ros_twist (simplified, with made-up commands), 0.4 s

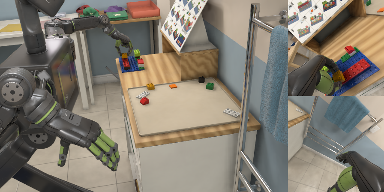R 240 -439 243, 0 0 -100, 100 0 0, 96, tips 15 -12 123, 21 106 124, 4 106 125, -13 107 122, -28 104 102. L 244 720 66, 0 0 -100, -99 -14 0, 25, tips 13 -26 124, 23 -66 125, 5 -66 125, -10 -43 56, -22 -42 51. Base. Camera 391 -976 679, -3 88 -47, 100 0 -6

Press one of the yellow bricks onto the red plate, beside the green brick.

right_twist: {linear: {x: 0.000, y: 0.000, z: 0.000}, angular: {x: 0.00, y: 0.00, z: 0.00}}
right_gripper: {position: 0.096}
right_thumb: {thumb_x: 0.000, thumb_y: 0.000, thumb_z: 0.000}
right_index: {index_x: 0.000, index_y: 0.000, index_z: 0.000}
right_middle: {middle_x: 0.000, middle_y: 0.000, middle_z: 0.000}
right_ring: {ring_x: 0.000, ring_y: 0.000, ring_z: 0.000}
right_little: {little_x: 0.000, little_y: 0.000, little_z: 0.000}
left_twist: {linear: {x: -0.003, y: 0.011, z: -0.019}, angular: {x: -0.01, y: -0.02, z: 0.09}}
left_gripper: {position: 0.010}
left_thumb: {thumb_x: 0.000, thumb_y: 0.000, thumb_z: 0.000}
left_index: {index_x: 0.000, index_y: 0.000, index_z: 0.000}
left_middle: {middle_x: 0.000, middle_y: 0.000, middle_z: 0.000}
left_ring: {ring_x: 0.000, ring_y: 0.000, ring_z: 0.000}
left_little: {little_x: 0.000, little_y: 0.000, little_z: 0.000}
cmd_vel: {linear: {x: 0.000, y: 0.000}, angular: {z: 0.000}}
